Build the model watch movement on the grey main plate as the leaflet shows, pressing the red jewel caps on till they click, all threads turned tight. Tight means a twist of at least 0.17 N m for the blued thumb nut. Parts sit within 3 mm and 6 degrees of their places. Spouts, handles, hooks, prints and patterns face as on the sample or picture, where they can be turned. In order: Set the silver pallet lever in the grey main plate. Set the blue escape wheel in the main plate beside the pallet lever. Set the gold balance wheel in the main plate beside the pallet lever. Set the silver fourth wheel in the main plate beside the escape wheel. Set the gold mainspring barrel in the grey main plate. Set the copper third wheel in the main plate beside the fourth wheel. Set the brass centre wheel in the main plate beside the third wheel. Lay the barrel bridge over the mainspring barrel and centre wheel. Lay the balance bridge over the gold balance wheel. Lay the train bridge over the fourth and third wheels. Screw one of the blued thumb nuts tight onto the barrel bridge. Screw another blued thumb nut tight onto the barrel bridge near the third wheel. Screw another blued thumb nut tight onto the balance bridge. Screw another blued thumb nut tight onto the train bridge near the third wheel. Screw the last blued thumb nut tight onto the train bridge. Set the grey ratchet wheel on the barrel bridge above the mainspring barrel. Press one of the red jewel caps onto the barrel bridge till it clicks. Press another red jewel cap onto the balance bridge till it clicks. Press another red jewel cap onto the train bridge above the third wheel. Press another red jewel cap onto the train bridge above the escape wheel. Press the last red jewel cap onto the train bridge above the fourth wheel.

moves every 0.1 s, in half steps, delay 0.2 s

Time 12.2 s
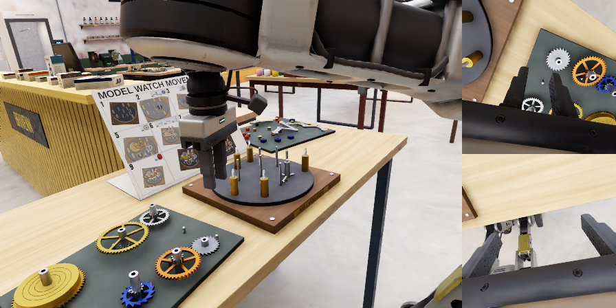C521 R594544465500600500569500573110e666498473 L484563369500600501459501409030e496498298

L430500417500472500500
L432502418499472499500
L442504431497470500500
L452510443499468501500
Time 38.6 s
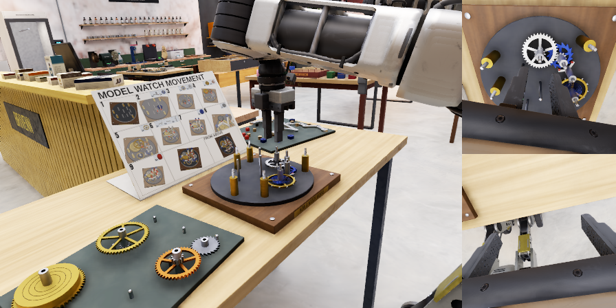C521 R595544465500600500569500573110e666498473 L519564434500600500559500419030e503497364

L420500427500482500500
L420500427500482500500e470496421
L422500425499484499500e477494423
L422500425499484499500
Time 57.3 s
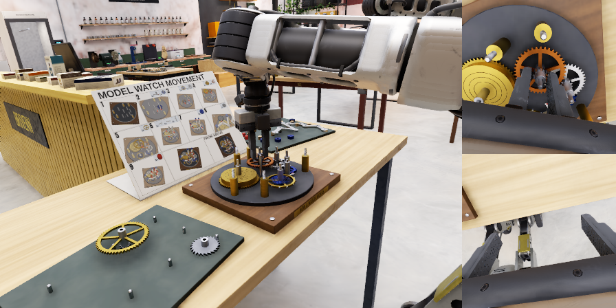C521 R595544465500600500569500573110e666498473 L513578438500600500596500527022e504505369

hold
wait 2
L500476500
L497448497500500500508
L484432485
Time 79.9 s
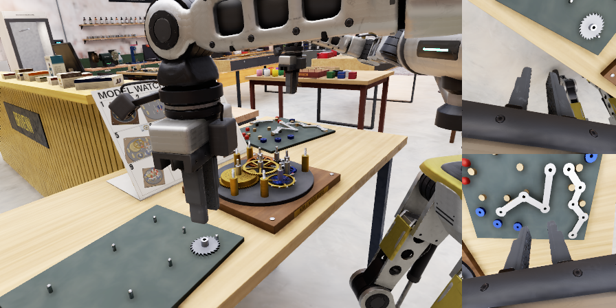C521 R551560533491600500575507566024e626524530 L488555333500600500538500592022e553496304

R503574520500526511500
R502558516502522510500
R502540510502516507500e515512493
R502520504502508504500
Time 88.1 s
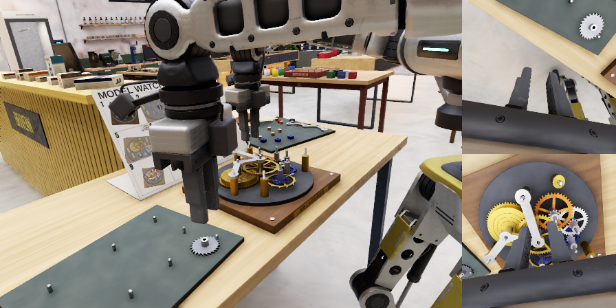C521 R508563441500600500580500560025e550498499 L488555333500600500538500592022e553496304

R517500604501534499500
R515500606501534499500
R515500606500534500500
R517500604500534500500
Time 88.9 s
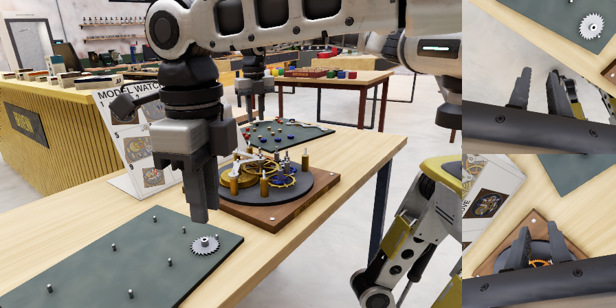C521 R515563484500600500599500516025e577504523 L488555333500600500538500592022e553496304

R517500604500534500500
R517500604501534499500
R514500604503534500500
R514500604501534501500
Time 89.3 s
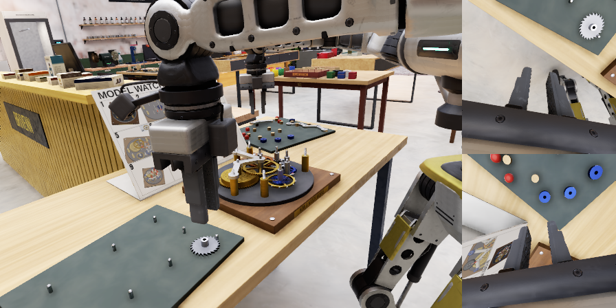C521 R518563506500600499600500490025e588507528 L488555333500600500538500592022e553496304

R517502604500534500500
R517502604501534499500
R515500603501532499500
R515498603500532500500
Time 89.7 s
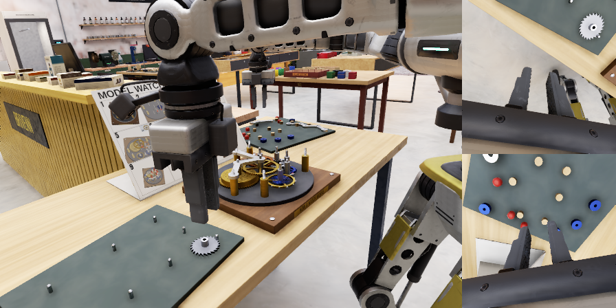C521 R522563529500600499594500465025e594510530 L488555333500600500538500592022e553496304

R515500597501534501500
R512502586501532501500
R509508569503532500500
R507516556501532499500
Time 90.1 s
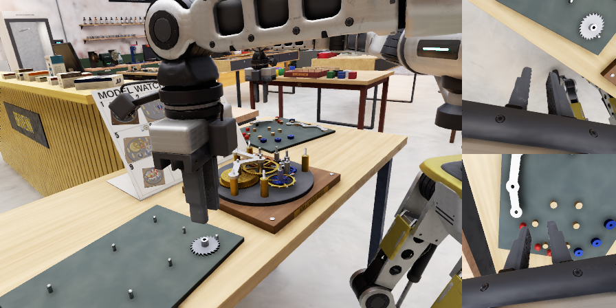C521 R525563551500600499582500443025e594510530 L488555333500600500538500592022e553496304

R507542551500528500500e481498493
R508564549501524501500e480502495
R504564534501518501500
R500552514500514500500
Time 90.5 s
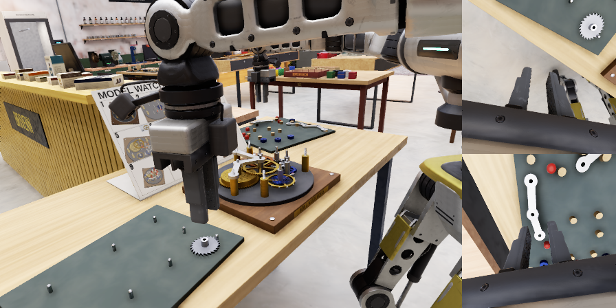C521 R527570563500600499567499426025e589510529 L488555333500600500538500592022e553496304

R500530503
hold
hold
hold
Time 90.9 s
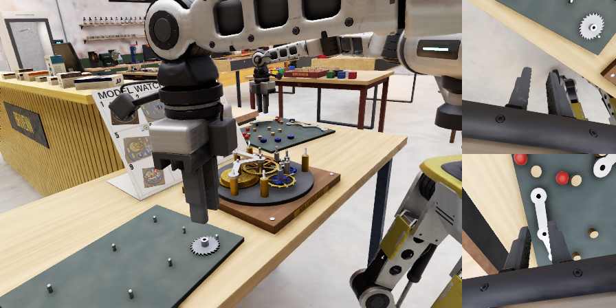C521 R527579567500600500561500421025e587512528 L488555333500600500538500592022e553496304

R501516496497504509500
R501530493493510519500
R501536493493510521500
R500536494495508517500
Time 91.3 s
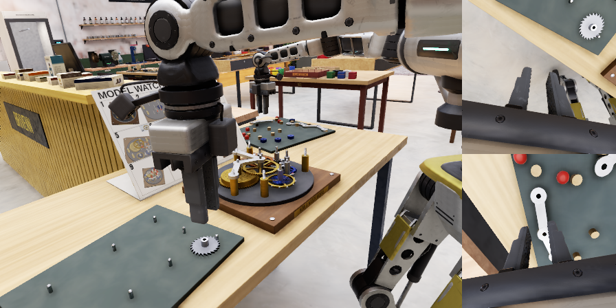C521 R528582566493600498558502419025e591513529 L488555333500600500538500592022e553496304

R498528496
R499518499500502503500
R497508500
R500504500
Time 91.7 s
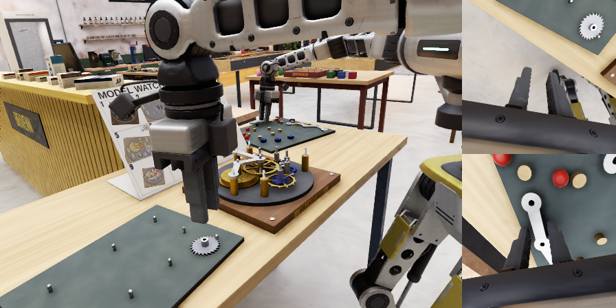C521 R527588565486599496555504417025e594515530 L488555333500600500538500592022e553496304

hold
R500500500500500500476
hold
hold
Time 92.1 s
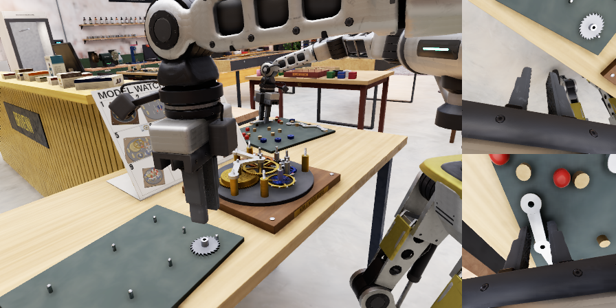C521 R527589565485599496555505417023e594515530 L488555333500600500538500592022e553496304

hold
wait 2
R500474500
R500446497
R500420489 L501500499
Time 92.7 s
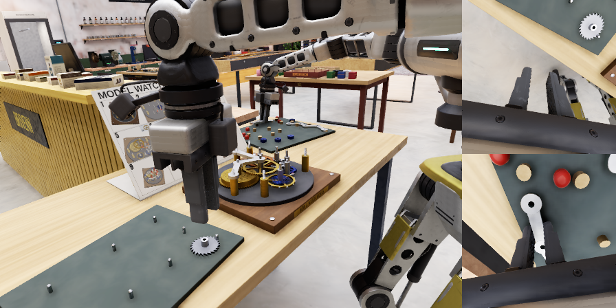C521 R527587565485599496555505417015e595514530 L488555333500600500538500592022e553496304

R499408477
R499418460
R497442451500498500500
R498468456499486499500
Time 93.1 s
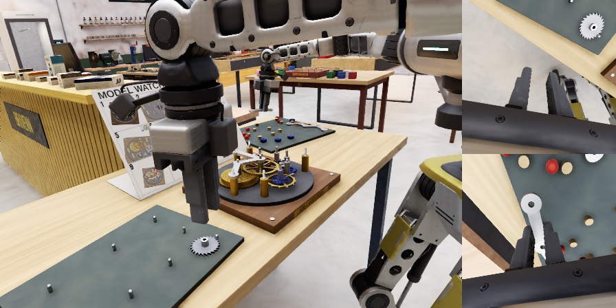C521 R527571561485599496555505416015e601513531 L488555333500600500538500592022e553496304

R498486470499474499500
R498494473499466499500
R498494470501462499500
R499494463501462499500
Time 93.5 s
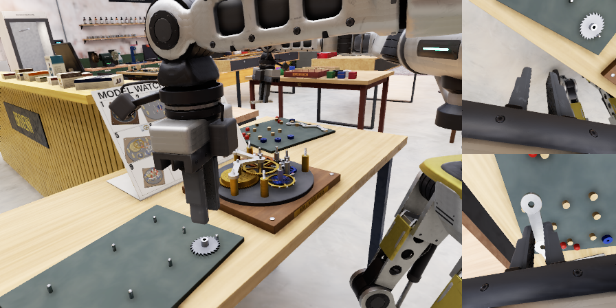C521 R527565553486599494565505424015e602513531 L488555333500600500538500592022e553496304

R499498455500462497500
R497500445499462499500
R499500438500462500500
R498498435501462499500
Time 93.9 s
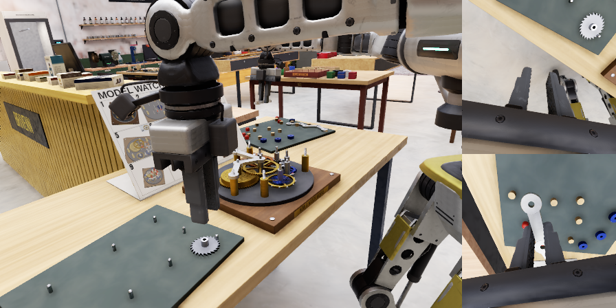C521 R526564543490599491586504449015e602513531 L488555333500600500538500592022e553496304

R498498435501462499500
R497500436501462499500
R497500436501462499500
R497500436500462500500
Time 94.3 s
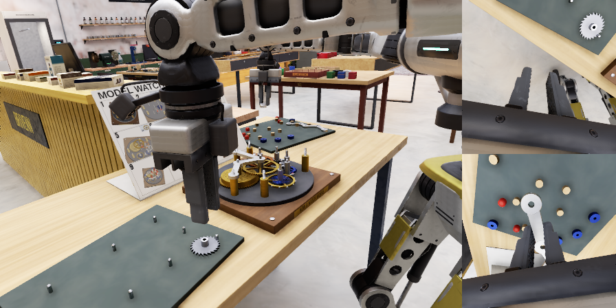C521 R526564530493599490596504473015e601513531 L488555333500600500538500592022e553496304

R497500436500462500500
R497500436501462499500
R497500436501462499500e477488495
R497500436500462500500e479486493
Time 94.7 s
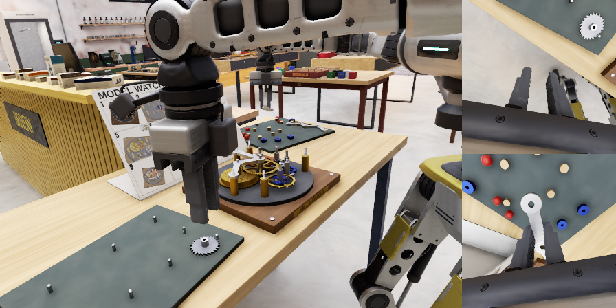C521 R525564516496599490600504501015e598512531 L488555333500600500538500592022e553496304

R497498436500462500500e476488493
R497498436501462499500e473490494
R497498436503462500500e472488492
R498500435501462501500
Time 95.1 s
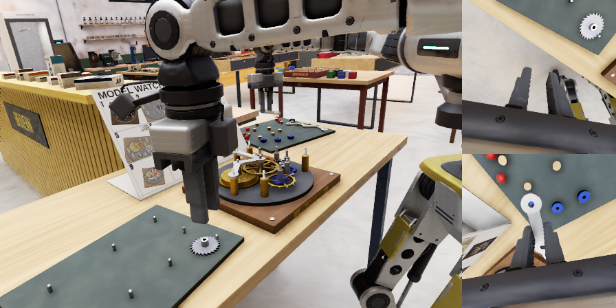C521 R525564503500600490595503530015e592510530 L488555333500600500538500592022e553496304

R497500436500462500500
R497500436500462500500
R497500436501462501500
R497500436501462501500
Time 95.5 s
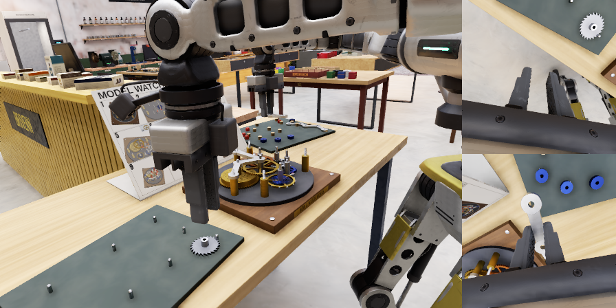C521 R524564489502600492583503556015e585507527 L488555333500600500538500592022e553496304

R496498438500462500500
R497500436500462500500e458480477
R497500436501462501500e458478474
R496498438501462501500e455486471
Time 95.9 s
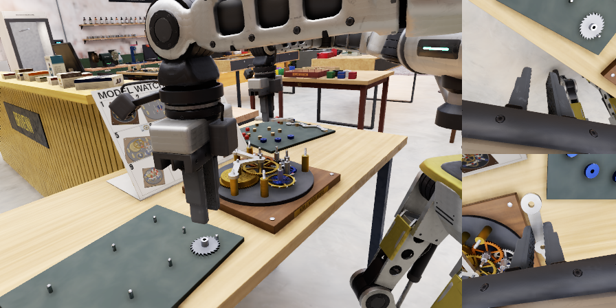C521 R523564475504600494563502577015e576504523 L488555333500600500538500592022e553496304

R496498438501462501500
R497500436501462501500
R497500436501462501500
R497500436500462500500
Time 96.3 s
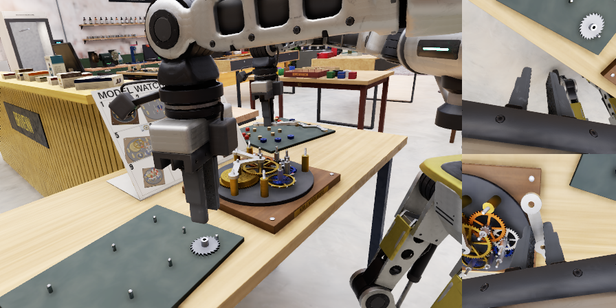C521 R522564461504600497538502592015e566501516 L488555333500600500538500592022e553496304

R496500438499462501500
R496500438500462503500
R496500438500464503500e462488456
R496498435500464503500
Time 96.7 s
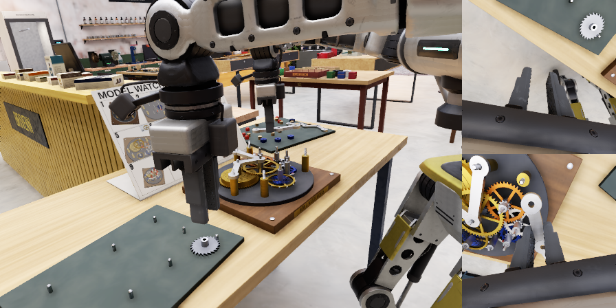C521 R522564447504600498510501599015e557500508 L488555333500600500538500592022e553496304

R496498435500462503500
R496500438500462500500
R496500438499462501500
R497500436500462503500
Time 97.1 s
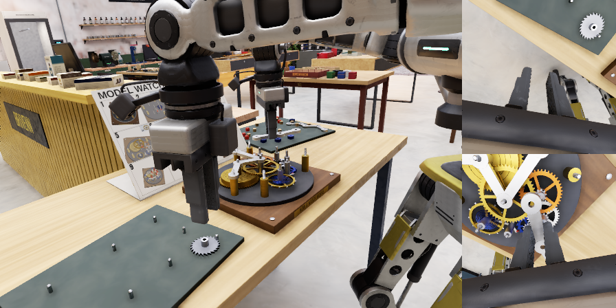C521 R520564432503600500478501598015e549499497 L488555333500600500538500592022e553496304

R496498438500462503500
R496498446499462501500
R496500455499462501500
R498504456499462501500
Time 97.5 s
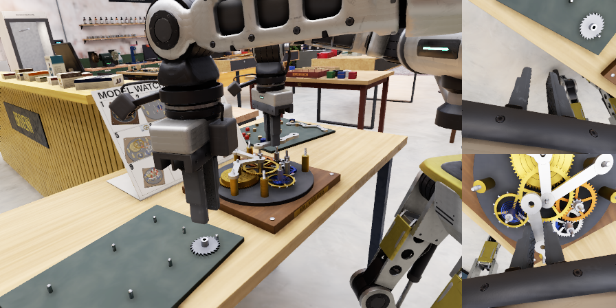C521 R520564420501600500454500589015e543500486 L488555333500600500538500592022e553496304

R498506456500464503500
R498516459500472503500e488504464
R498524465500482500500e489506465
R500518480
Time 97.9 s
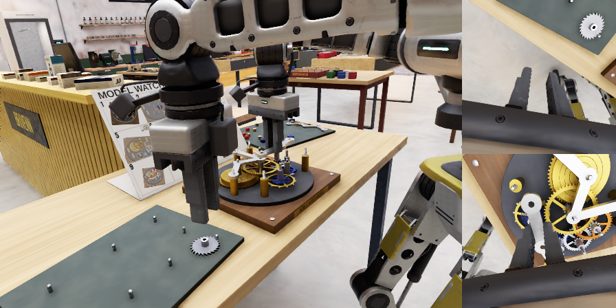C521 R519565410500600500432500573015e540501478 L488555333500600500538500592022e553496304

R500506494500498500500
hold
hold
R499506499
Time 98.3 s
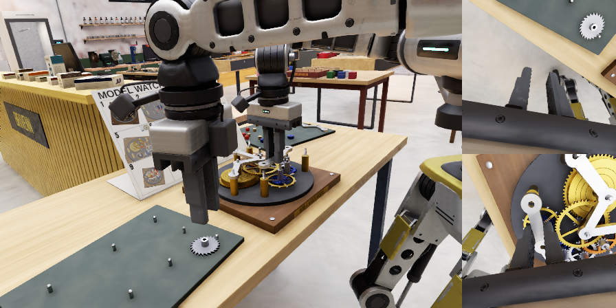C521 R519568407500600500428500569015e539502475 L488555333500600500538500592022e553496304

R499514499500500503500
R500518500
R500516500501500501500
hold
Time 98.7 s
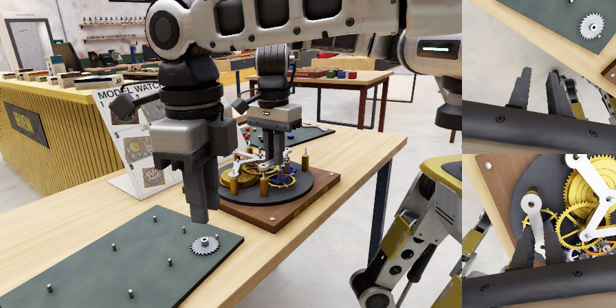C521 R519570406499600500428499569015e539503475 L488555333500600500538500592022e553496304

hold
R500500500
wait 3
R500506500
R500512500
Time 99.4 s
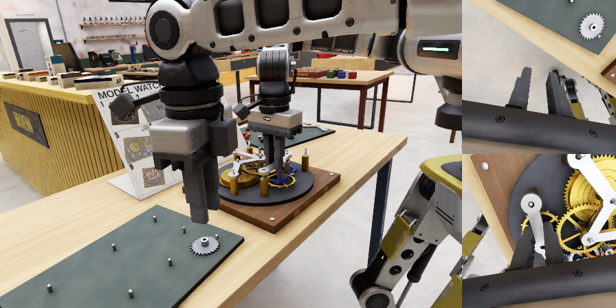C521 R519572406499600501428498569015e538503474 L488555333500600500538500592022e553496304

R500514500
R500512500500500500510
R500508500
hold
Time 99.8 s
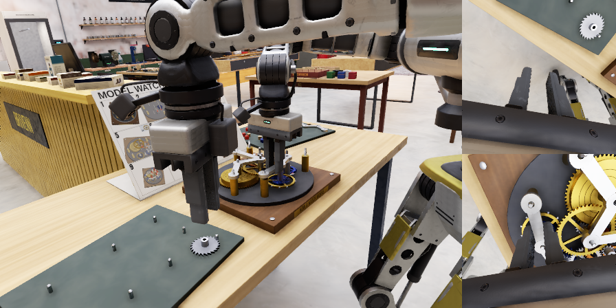C521 R519574406499600501428499569015e538505474 L488555333500600500538500592022e553496304

hold
hold
hold
R500476500
R500452503
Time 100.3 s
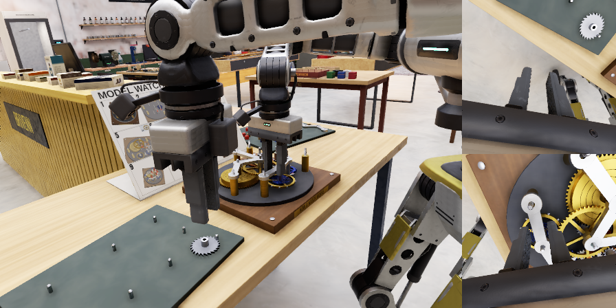C521 R519575407499600501428499569025e538505474 L488555333500600500538500592022e553496304

R505444513500502500500
R513452527500506500500
R521470542500518500500
R527490553500528500500
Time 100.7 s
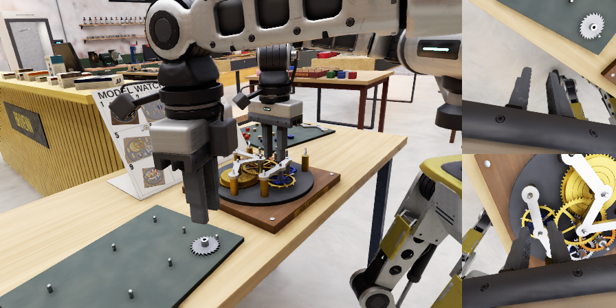C521 R520565409498600501429498571025e540500478 L488555333500600500538500592022e553496304

R531500569500534500500
R537500580500536500500e539490578
R540500585500538497500
R542500584500538497500
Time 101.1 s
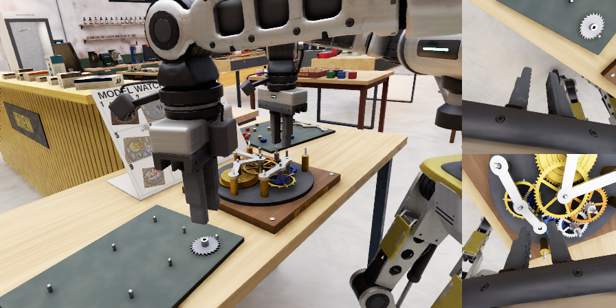C521 R527563424498600501448498585025e546498492 L488555333500600500538500592022e553496304

R539500584501538499500
R539500584500538500500
R540500585500538500500
R540500585501536499500
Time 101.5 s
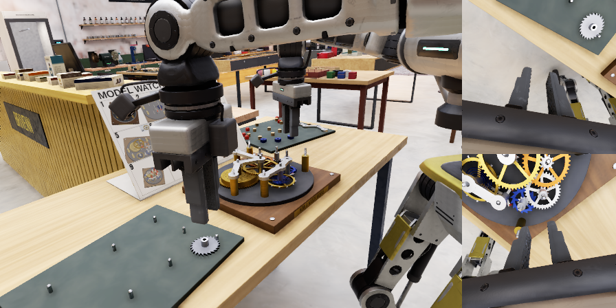C521 R535563442499600500475499597025e559499509 L488555333500600500538500592022e553496304

R539500584501536499500e586516566
R540500583500538500500e595522560
R542500584500538500500e602530553
R540500585501538499500
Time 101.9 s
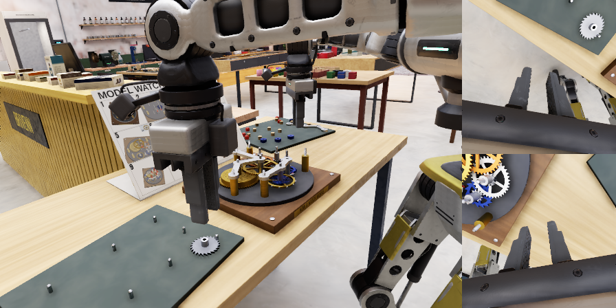C521 R545563462499600500506500600025e578503524 L488555333500600500538500592022e553496304

R539502584501538499500
R539500584500536500500
R540500585500536500500
R540500585501538499500
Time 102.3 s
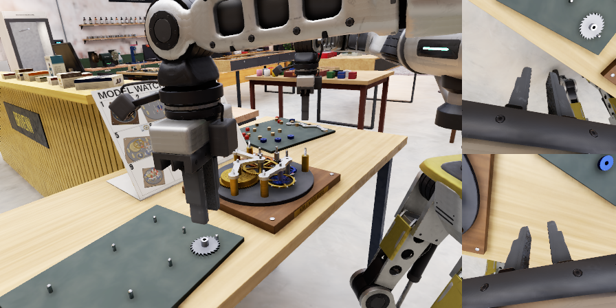C521 R553563479499600500530500595025e602513531 L488555333500600500538500592022e553496304

R540500585501538499500e599548492
R540500585501538499500e590550484
R539500584500538500500e586530480
R539502584500538500500e577504477
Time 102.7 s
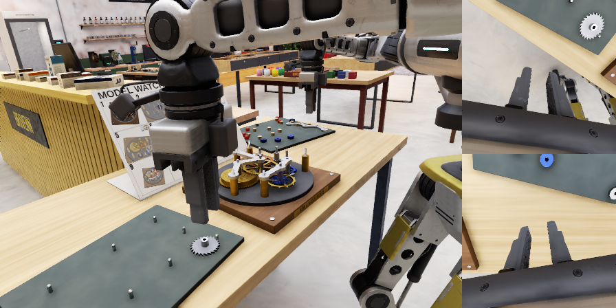C521 R563563499500600500559500581025e624523530 L488555333500600500538500592022e553496304

R540500585501536499500e576484478
R539500584501536499500e565470479
R534500574500536500500e553472479
R528502563501536501500
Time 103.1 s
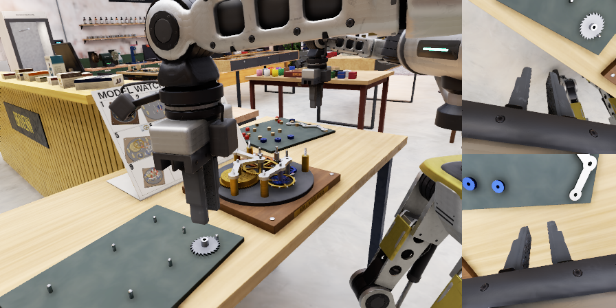C521 R572563517500600500579500561025e641521525 L488555333500600500538500592022e553496304

R522508552501536501500
R521516545501536499500
R521542545500532500500
R521566545500528500500e520506488
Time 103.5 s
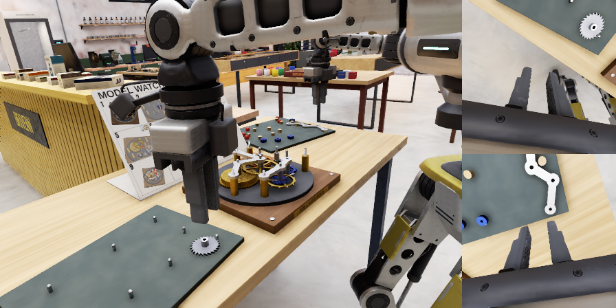C521 R576565527500600500591500541025e648519522 L488555333500600500538500592022e553496304

R515566531500524500500e510510493
R505552513500518500500
R501530501
hold
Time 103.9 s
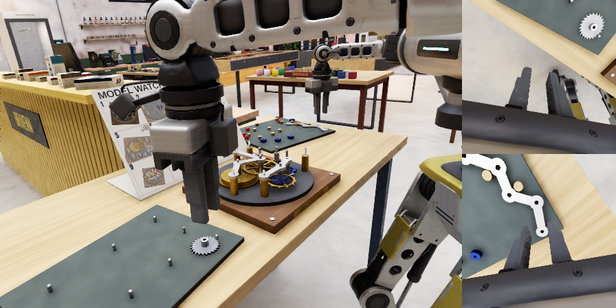C521 R579578534500600499597500523025e650520520 L488555333500600500538500592022e553496304

R500500500
hold
R500502500
R499518499500502500500
R499534499
